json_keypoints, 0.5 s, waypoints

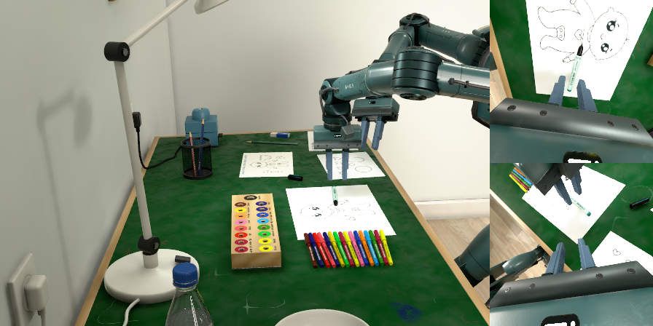R 381 -125 102, 25 56 -79, 81 -57 -15, 26. L 471 -23 60, -1 -1 -100, 100 -5 -1, 24. Base. Camera 624 1404 594, 5 -94 -33, -100 -3 -4
{"right": {"points": [350.4, -192.3, 196.4, 362.1, -111.7, 105.4, 399.2, -137.6, 98.7]}, "left": {"points": [472.0, -22.2, 180.2, 493.0, -24.3, 60.1, 449.3, -22.1, 60.4]}, "base": [0.0, 0.0, 0.000]}

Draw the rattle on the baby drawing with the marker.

{"right": {"points": [337.4, -183.8, 183.9, 352.1, -113.2, 85.3, 391.4, -136.6, 85.0]}, "left": {"points": [472.2, -22.0, 180.4, 493.3, -24.0, 60.3, 449.5, -21.9, 60.5]}, "base": [0.0, -0.1, 0.000]}
